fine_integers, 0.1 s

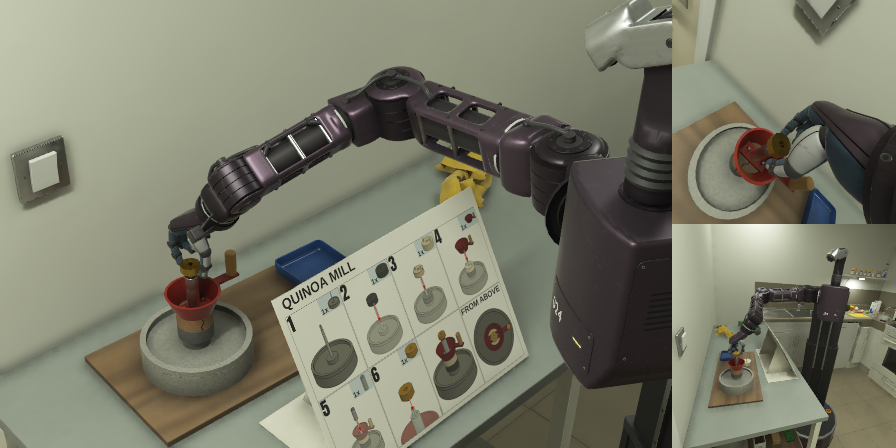R 536 -438 202, 0 1 -100, 63 -78 -1, 23, tips 13 15 104, 13 64 105, 6 37 61, -8 33 53, -18 34 47. Base. Camera 577 884 1175, -16 -81 -57, -98 19 1
53600,-43776,20175,-29533,-10431,-36,2317,1278,1478,10423,1304,6432,10546,568,3677,6073,-833,3291,5304,-1811,3413,4711,0,0,0

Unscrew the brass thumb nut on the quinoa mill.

53677,-43773,19956,-31231,-2580,69,1805,1278,1878,10423,1304,5982,10546,568,3682,6105,-832,3410,5564,-1811,3306,4995,-1,-20,2
